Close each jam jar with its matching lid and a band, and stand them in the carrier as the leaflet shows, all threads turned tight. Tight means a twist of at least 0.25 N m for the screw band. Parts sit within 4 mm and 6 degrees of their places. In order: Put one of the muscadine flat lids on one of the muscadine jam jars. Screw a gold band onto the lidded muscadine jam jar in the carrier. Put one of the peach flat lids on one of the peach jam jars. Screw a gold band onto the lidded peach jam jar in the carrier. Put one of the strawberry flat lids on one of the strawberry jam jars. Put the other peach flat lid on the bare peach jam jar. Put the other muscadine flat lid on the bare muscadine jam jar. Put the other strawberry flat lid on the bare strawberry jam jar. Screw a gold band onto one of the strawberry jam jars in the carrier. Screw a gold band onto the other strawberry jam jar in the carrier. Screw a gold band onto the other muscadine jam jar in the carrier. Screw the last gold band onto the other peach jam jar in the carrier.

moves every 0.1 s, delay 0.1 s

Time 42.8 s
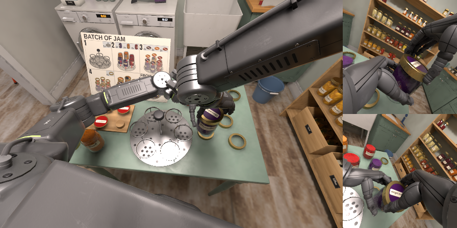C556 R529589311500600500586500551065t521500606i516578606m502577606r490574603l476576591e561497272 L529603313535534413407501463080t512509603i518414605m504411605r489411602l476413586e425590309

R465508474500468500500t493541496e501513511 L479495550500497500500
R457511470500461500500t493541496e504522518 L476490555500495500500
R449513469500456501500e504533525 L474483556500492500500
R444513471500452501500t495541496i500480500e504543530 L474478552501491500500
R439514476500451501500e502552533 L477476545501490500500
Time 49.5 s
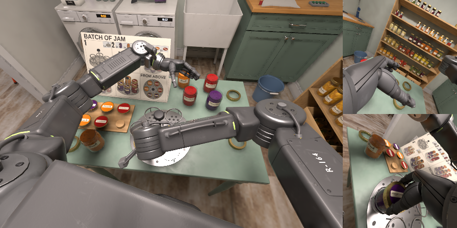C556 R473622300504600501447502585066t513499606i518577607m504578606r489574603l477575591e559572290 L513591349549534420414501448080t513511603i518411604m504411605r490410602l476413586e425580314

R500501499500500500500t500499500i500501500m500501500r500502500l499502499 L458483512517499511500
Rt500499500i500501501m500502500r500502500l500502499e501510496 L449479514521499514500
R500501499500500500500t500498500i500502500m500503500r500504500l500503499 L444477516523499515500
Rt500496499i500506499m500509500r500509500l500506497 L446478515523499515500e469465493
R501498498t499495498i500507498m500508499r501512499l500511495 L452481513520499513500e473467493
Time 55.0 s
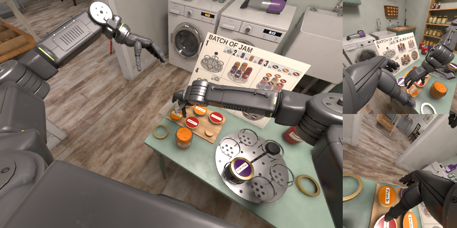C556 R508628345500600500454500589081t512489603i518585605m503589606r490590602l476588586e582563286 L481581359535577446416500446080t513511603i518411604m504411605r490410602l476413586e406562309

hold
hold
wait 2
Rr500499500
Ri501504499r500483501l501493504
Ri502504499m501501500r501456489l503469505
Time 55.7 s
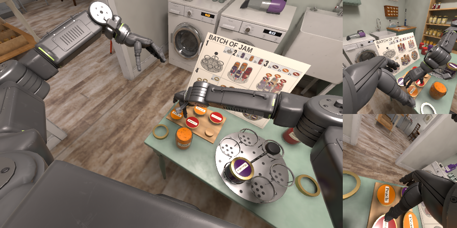C556 R509630345500600500454500589081t512489603i518585605m503589606r490589602l476588586e581565286 L481581359535577446416500446080t513511603i518411604m504411605r490410602l476413586e406562309

Rm502501500r502446464l506448489
R501499499r502462455l506452465
Rr501485465l503475460
Rr501499484l500496475
Rl500501491
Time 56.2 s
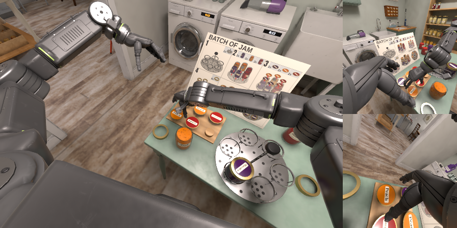C556 R509630345500600500454500589081t512489603i520589604m505590606r492533558l482533553e581565286 L481581359535577446416500446080t513511603i518411604m504411605r490410602l476413586e406562310

R500500499t500502501i500499501m500498500r500501497l500500497
R498505499t500506502i500497501m500497500
R495511499t500502500i500499500m500498499r500500499
R493519499t500507502i500497501m500496500l500500499
R493524499t500498500i500501500m500500499
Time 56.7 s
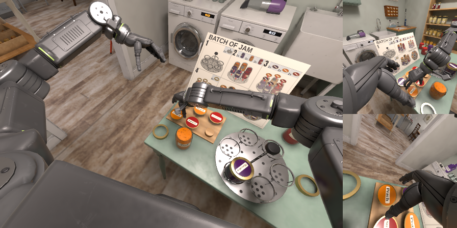C556 R508632346500600500454500589081t513493604i520587605m505587605r492534555l482533550e581565286 L481581359535577446416500446080t513511603i518411604m504411605r490410602l476413586e406562310

R494525499m500501500
R496523498
R498518498e492510500
R500514498e495505500
R501509499e495504501
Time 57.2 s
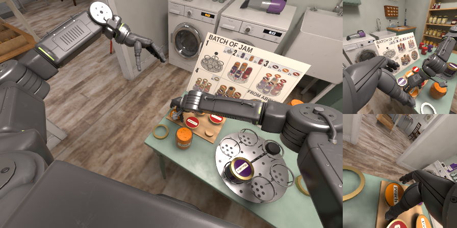C556 R506640346500600500454500589081t512492604i520588605m505588605r492534555l482533550e577571286 L481581359535577446416500446080t513511603i518411604m504411605r490410602l476413586e406562309

hold
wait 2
R500499498
hold
Rt500505501i500497501m500497500
Rt500507501i500492501m500492500
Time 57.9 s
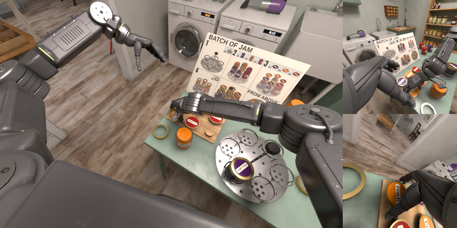C556 R506642346500600500454500589081t512491604i520588605m505588605r492534555l482533550e576572286 L481581359535577446416500446080t513511603i518411604m504411605r490410602l476413586e406562310

Ri500488500m500488500
Rt500504500m500495500
Rt500503500i500498499m500495500
Rt500503500i500499500
Rt500504500
Ri500497500
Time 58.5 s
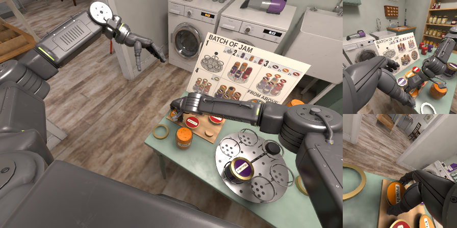C556 R506642346500600500454500589065t513500605i520577605m505577605r492534555l482533550e576572286 L481581359535577446416500446080t513511603i518411604m504411605r490410602l476413586e406562310

Rt500503500i500497500m500498500r500500498l501500498
Rt500503500i500495500
Rm500498500r500500497
Rt500504500i500499500m500498500l500501498
Ri500497500m500498500r500501498
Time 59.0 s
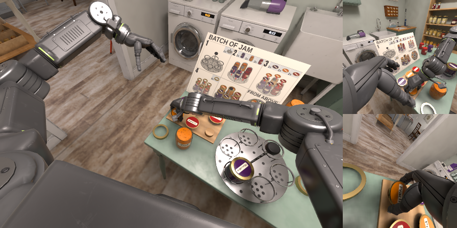C556 R506642346500600500454500589058t513503605i520572605m505574605r492534553l482533548e576572286 L481581359535577446416500446080t513511603i518411604m504411605r490410602l476413586e406562309

R501496499t500501500
R501491499r500501500
R501480498500498500500r500500501l500500501
R502469495500494500500
R504456486500486500500r500500501l500499502
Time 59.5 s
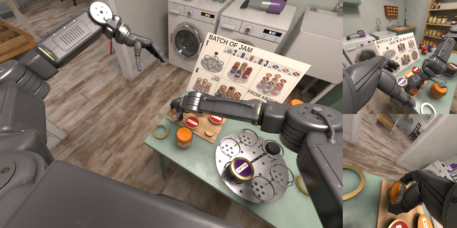C556 R506640346500600500454500589056t513504605i520571605m505573605r492535552l482534547e577571286 L481581359535577446416500446080t513511603i518411604m504411605r490410602l476413586e406562309

R508449475500478501500r500500501e529460496
R512446460499476501500i500499500
R516448448499480501500t500501500r500500501
R518455440499493500500
R518463439499506500500
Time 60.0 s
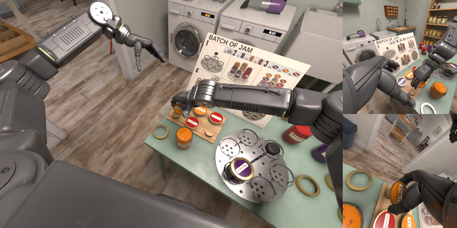C556 R510621334499600501433499575056t512503605i520571605m505573605r492534553l482533549e592556282 L481582359535577446416500446080t513511603i518411604m504411605r490410602l476413586e406562309

R516474447499516500500
R512482458499520500500
R509488471499519500500t501501500
R506492480499516500500
R504495488
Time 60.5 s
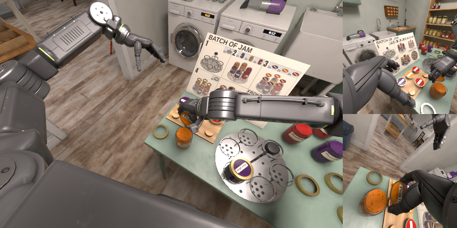C555 R514612318500600500446500584056t513503605i520571605m505573605r492534554l482533549e599555277 L481582359535577446416500446080t513511603i518411604m504411605r490410602l476413586e406562310

Rl500500501
R501499496500502500500t500501500
Rr500500501
hold
hold
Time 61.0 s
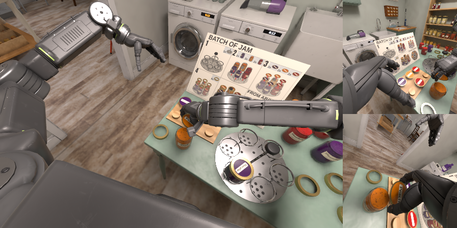C555 R515611315499600500454500589056t513503604i520571605m505573605r492534554l482533549e599555276 L481582359535577446416500446080t513511603i518411604m504411605r490410602l476413586e406562310

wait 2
R498504496501500498500
R496509492502500496500e493501506
R492516489503500494500
R491520488503500494500
R490521488503500494500
R492520490503500494500
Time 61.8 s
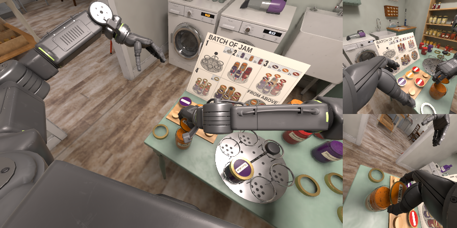C556 R513616313505600502454500589056t513503604i520571605m505573605r492534555l482533550e595557279 L481581359535577446416500446080t513511603i518411604m504411605r490410602l476413586e406562310

R495516492504500494500
R497513495504499494500
hold
R499504498501500497500
R500501498t499501500
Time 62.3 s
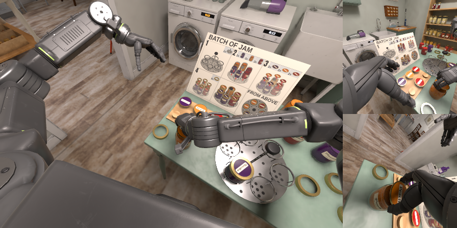C556 R511621311512599506454500589056t513503604i520571605m505573605r492534555l482533550e591560281 L481581359535577446416500446080t513511603i518411604m504411605r490410602l476413586e406562310

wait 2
Rt500501500
hold
R501500499
Rt500499500i500501500m500501500
Rt500498500i500502500m500502500
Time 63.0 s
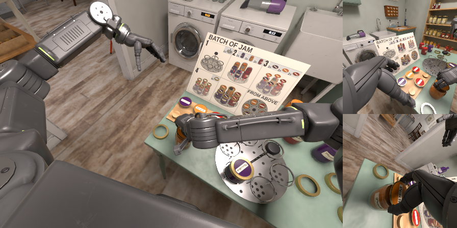C556 R511622311513599506454501589056t512503604i520571605m505573605r492534555l482533550e591560282 L481581359535577446416500446080t513511603i518411604m504411605r490410602l476413586e406562310

Rt500497500i500503500m500503500
Rt500497500i500503500m500503500
Rt500494500i500507500m500506500
Rt500491499i500510500m500510500
Rt500494500m500509500
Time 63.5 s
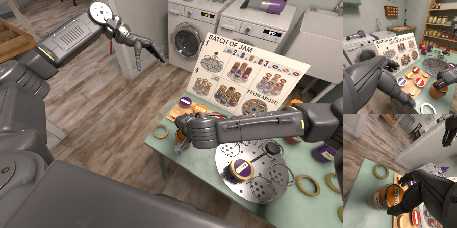C556 R511622311513599506454501589064t512499604i520575605m505577605r492534555l482533550e591560282 L481581359535577446416500446080t513511603i518411604m504411605r490410602l476413586e406562310

Ri500507500r500500501
hold
hold
hold
R500501499
hold
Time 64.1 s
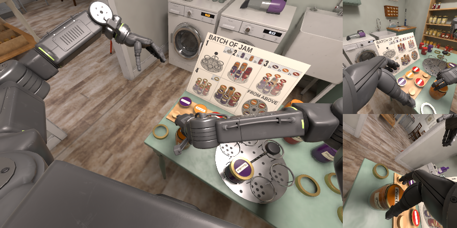C556 R511622311513599506454501589080t512493604i520586605m505585605r492534555l482533550e591560282 L481581359535577446416500446080t513511603i518411604m504411605r490410602l476413586e406562310

hold
R501500498
R501500498
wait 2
R502495500500500502500
R504492502499500504500
R508491506498500505500
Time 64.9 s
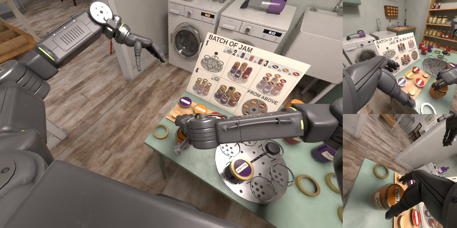C556 R511622311513599506454500589080t512493604i520586605m505585605r492534555l482533550e591561282 L481581359535577446416500446080t513511603i518411604m504411605r490410602l476413586e406562310

R512493510497500506500
R515496512497500506500
R515498512497500507500
R513499510497500507500
R510499507498500506500e512498491
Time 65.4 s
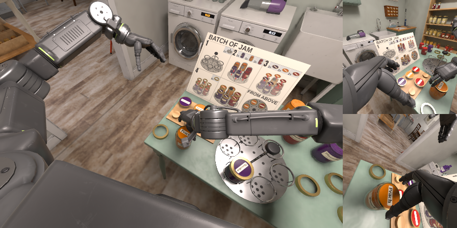C555 R515620314506600503454500589080t512493604i520586605m505585605r492534555l482533550e596559278 L481581359535577446416500446080t513511603i518411604m504411605r490410602l476413586e406562310

R506501504e507498495
R503503502
R502506500500500501500
R501507499
R501507499
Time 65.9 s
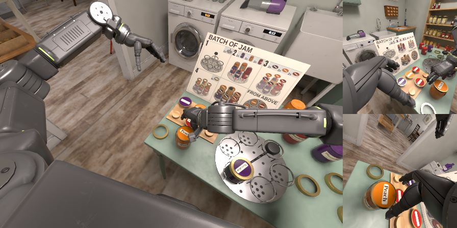C555 R517621317500600501454500589080t512493604i520586605m505585605r492534555l482533550e599559276 L481581359535577446416500446080t513511603i518411604m504411605r490410602l476413586e406562310

R500506499
hold
hold
R499500499
R498500500
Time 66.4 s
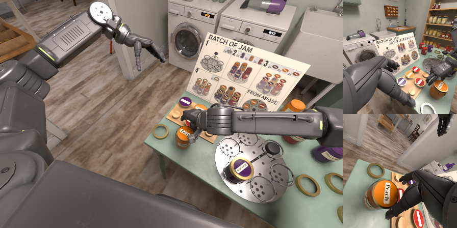C556 R517623317500600501454500589080t512493604i520586605m505585605r492534555l482533550e599561276 L481581359535577446416500446080t513511603i518411604m504411605r490410602l476413586e406562310

R497499500
R496499501
R496499501
hold
hold
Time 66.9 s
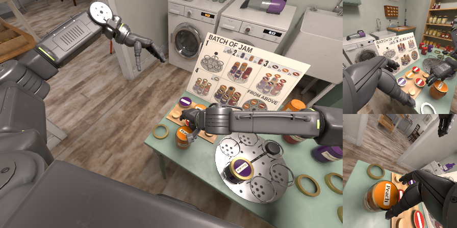C556 R516623317500600501454500589080t512493604i520586605m505585605r492534555l482533550e598561277 L481581359535577446416500446080t513511603i518411604m504411605r490410602l476413586e406562310

hold
R502496498
R503492496
R500489493
R496489489
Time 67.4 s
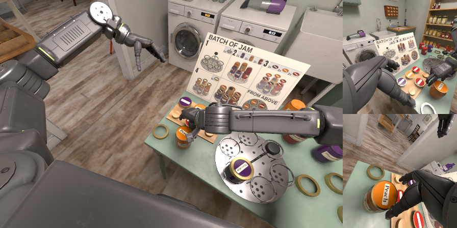C556 R516622317500600501454499589080t512493604i520586605m505585605r492534555l482533550e598561277 L481581359535577446416500446080t513511603i518411604m504411605r490410602l476413586e406562310

R492492485
R491494484
R491497485
R493498488
R496499491
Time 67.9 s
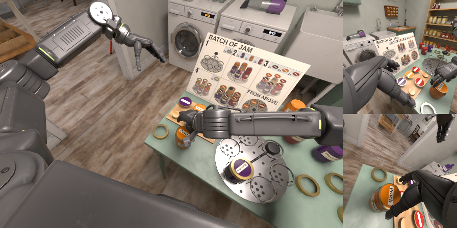C555 R513619313500600501454499589080t512493604i520586605m505585605r492534555l482533550e597560277 L481581359535577446416500446080t513511603i518411604m504411605r490410602l476413586e406562310

hold
hold
hold
R500499499
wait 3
R495492502500502500500t501498500i500502500m500502500e493493506
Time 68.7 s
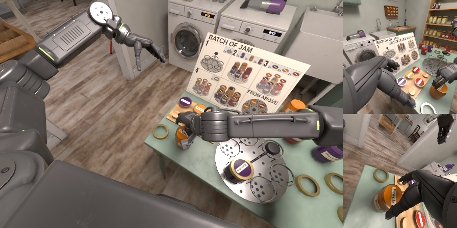C556 R512619311500600501454500589080t512493604i520586605m505585605r492534555l482533550e596561278 L481581359535577446416500446080t513511603i518411604m504411605r490410602l476413586e406562310

R487486507500506500500e486491512
R472483516500512500500m500502500e467491523
R457487523499517501500e448489531
R449503528500521500500e434497533
R448521528500522500500e428503529
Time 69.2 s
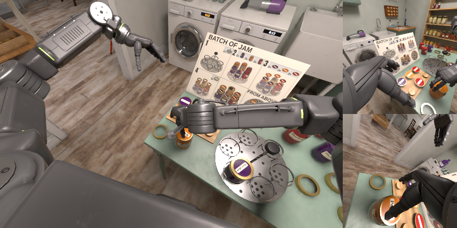C555 R503615316500600500465500594081t513491604i520586605m505587605r492534555l482533550e588558283 L481581359534577446416500446080t513511603i518411604m504411605r490410602l476413586e406562310

R459537521501519500500e438510520
R473544513501514500500e454516511
R486541506501509501500
R494535502501506501500e484525499
R498523500e493522497
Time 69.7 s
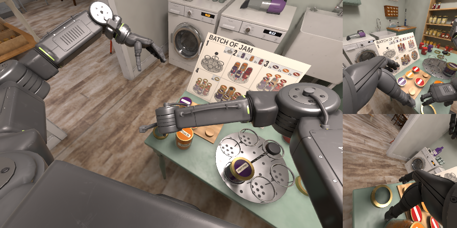C556 R491628323500600499485501599081t513491604i520586605m505587605r492534556l482533550e568561291 L482581359535577446416500446080t513511603i518411604m504411605r490410602l476413586e407562310

hold
hold
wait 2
R501500499
hold
Rr500499501
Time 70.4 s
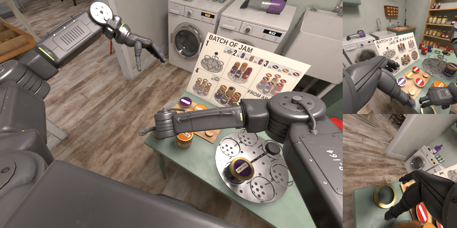C556 R490633324500600500487500599081t513491604i520586605m505587605r492534556l482533550e566567290 L481581359535577446416500446080t513511603i518411604m504411605r490410602l476413586e406562310

Ri499503499m499501500r499498511l501499505
Rt499499500i498503499r498507532l501501523
Rt500498500i498503499m498502500r497538545l498521539
Rr498553536l494546535
Rt500499500r499545516l493554515
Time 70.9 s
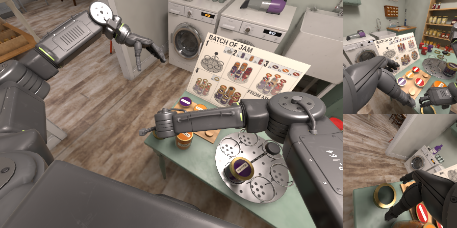C556 R490633324500600500487500599081t513490603i518589604m504589605r489562602l480549589e566567290 L481581359535577446416500446080t513511603i518411604m504411605r490410602l476413586e406562310

Rr501524501l495538497
Rr500512498l500513495
R500500499t500502501i500499501m500498500r500505499l500505498
R497505499t500505501i500498501m500499500e498510498
R494511500t500502501m500498500e495521495
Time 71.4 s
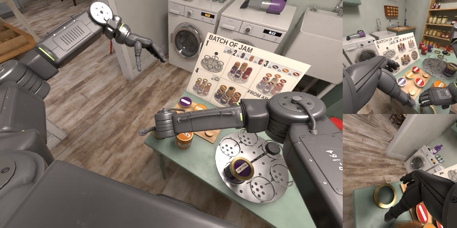C556 R490633324500600500487500599081t513491604i518588605m503588605r489588602l476585587e566567290 L481581359535577446416500446080t513511603i518411604m504411605r490410602l476413586e406562310

R492518501e493531492
R491524501t500499500e491535490
R493526500e492537488
R495524500i500501500e494535487
R498520499e496530487
